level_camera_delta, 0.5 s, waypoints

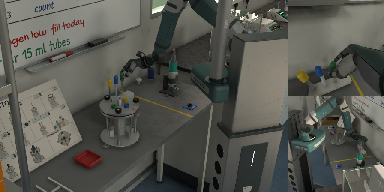R -92 798 1831, -68 71 -21, -30 0 96, 21, tips 15 22 124, 15 72 126, 7 44 75. Base. Camera 956, 1 45 89, 100 -2 0

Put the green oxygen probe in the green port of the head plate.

R500502500500500500493t500504500i500493500m500500500 B500500500
